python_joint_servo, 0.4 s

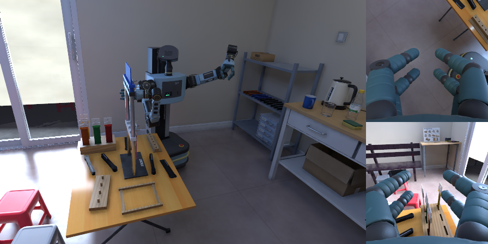R joints 26 -2 11 130 -106 -91 116, 269 -486 868, -42 -91 -1, -91 42 -1, 47, tips 18 -32 130, 19 31 131, -19 31 131, -19 -32 131. L joints 119 52 -71 82 114 -101 80, 488 224 972, 33 -44 -84, -80 -60 0, 22, tips 19 19 131, 19 -19 131, -19 -20 131, -19 19 130. Torso joints 352. Base. Camera 1593 -991 1303, -73 56 -40, 58 81 6
right.servo_j([0.457, -0.028, 0.191, 2.277, -1.855, -1.594, 2.017])
right.gripper.move(0.047)
right.move_thumb(0.018, -0.032, 0.130)
right.move_index(0.019, 0.031, 0.131)
right.move_middle(-0.019, 0.031, 0.131)
right.move_ring(-0.019, -0.032, 0.131)
left.servo_j([2.086, 0.908, -1.234, 1.424, 1.990, -1.763, 1.397])
left.gripper.move(0.022)
left.move_thumb(0.019, 0.019, 0.131)
left.move_index(0.019, -0.019, 0.131)
left.move_middle(-0.019, -0.020, 0.131)
left.move_ring(-0.019, 0.019, 0.130)
torso.move(0.352)
base.move(0.000, 0.000, 0.000)

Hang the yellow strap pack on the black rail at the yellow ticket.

right.servo_j([0.375, 0.053, 0.614, 2.431, -1.439, -1.377, 1.930])
right.move_ring(-0.019, -0.031, 0.131)
left.servo_j([2.086, 0.907, -1.235, 1.424, 1.989, -1.763, 1.397])
left.gripper.move(0.023)
left.move_thumb(0.019, 0.020, 0.130)
left.move_index(0.019, -0.020, 0.131)
